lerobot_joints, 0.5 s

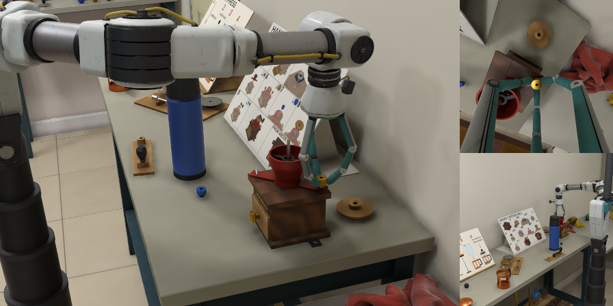R joints 105 68 -114 72 -82 82 -77, 543 -509 135, 0 0 -100, -18 -98 0, 18, tips 0 -15 198, 14 8 198, -12 8 198. Torso joints 468. Base. Camera -61 -1370 733, 38 80 -46, 89 -45 -4
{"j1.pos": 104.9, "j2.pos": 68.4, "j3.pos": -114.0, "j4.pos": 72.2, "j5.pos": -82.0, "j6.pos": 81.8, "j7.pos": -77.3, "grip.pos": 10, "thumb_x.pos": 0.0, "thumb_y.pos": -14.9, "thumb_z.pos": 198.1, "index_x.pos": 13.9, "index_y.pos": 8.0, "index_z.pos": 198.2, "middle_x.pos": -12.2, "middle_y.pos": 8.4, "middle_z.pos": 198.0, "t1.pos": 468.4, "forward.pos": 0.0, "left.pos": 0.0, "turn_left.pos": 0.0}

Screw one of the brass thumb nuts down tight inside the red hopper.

{"j1.pos": 104.6, "j2.pos": 68.5, "j3.pos": -113.5, "j4.pos": 72.5, "j5.pos": -82.3, "j6.pos": 81.9, "j7.pos": -51.0, "grip.pos": 2, "thumb_x.pos": 0.0, "thumb_y.pos": -0.7, "thumb_z.pos": 193.4, "index_x.pos": -9.6, "index_y.pos": -3.8, "index_z.pos": 188.2, "middle_x.pos": 8.8, "middle_y.pos": -4.6, "middle_z.pos": 188.0, "t1.pos": 468.4, "forward.pos": -0.1, "left.pos": -0.1, "turn_left.pos": 0.0}
